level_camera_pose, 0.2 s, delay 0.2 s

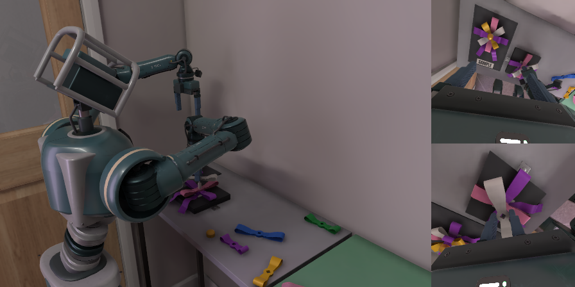R -90 593 1232, -1 100 0, -15 0 -99, 26. L -126 373 1389, 0 100 1, 68 0 -73, 110. Base. Camera 689, -1 35 94, 100 4 0
R477648558499600500485500401026 L468593597500600501568500427110 B500500500

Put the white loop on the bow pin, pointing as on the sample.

R478650558500600500485500401022
